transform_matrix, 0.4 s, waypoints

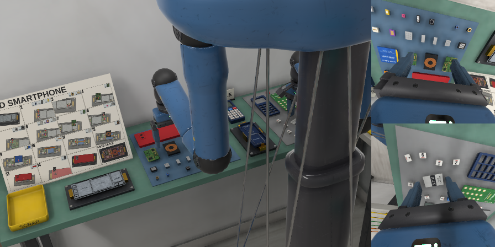R 357 -229 34, 0 0 -100, 94 35 0, 61. L 373 239 82, 0 0 -100, 0 100 0, 94. Base. Camera -842 538 1006, 79 -23 -57, -34 -94 -9
right matrix: -0.352 0.936 -0.004 0.357 0.936 0.352 0.001 -0.229 0.002 -0.004 -1.000 0.034; gripper: 0.061
left matrix: -1.000 0.000 0.000 0.373 0.000 1.000 0.000 0.239 0.000 0.000 -1.000 0.082; gripper: 0.094
base: 0.000 0.000 0.000

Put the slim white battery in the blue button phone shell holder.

right matrix: -0.355 0.935 -0.004 0.358 0.935 0.355 0.001 -0.230 0.002 -0.004 -1.000 0.014
